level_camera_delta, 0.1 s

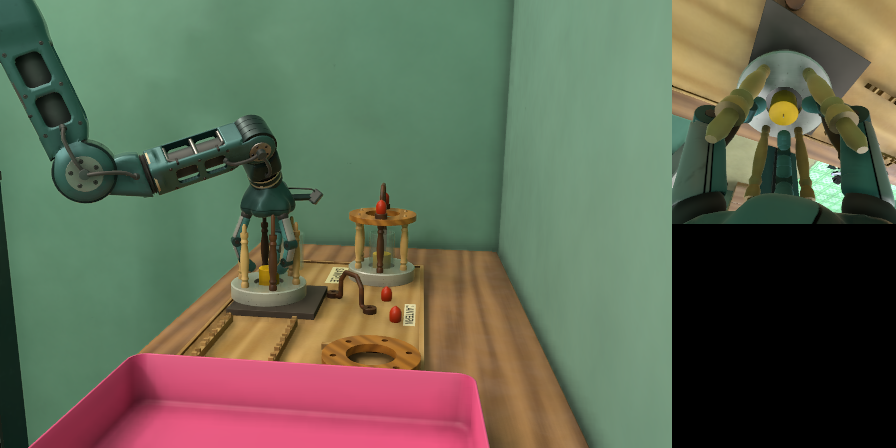R -122 303 1091, 0 100 1, -22 1 -98, 49, tips 0 -33 152, 29 16 153, -28 16 152. Base. Camera 387, 0 21 98, 100 -1 0

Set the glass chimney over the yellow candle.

R500461499500500500499t500501500i500500500m501500500 B500500500
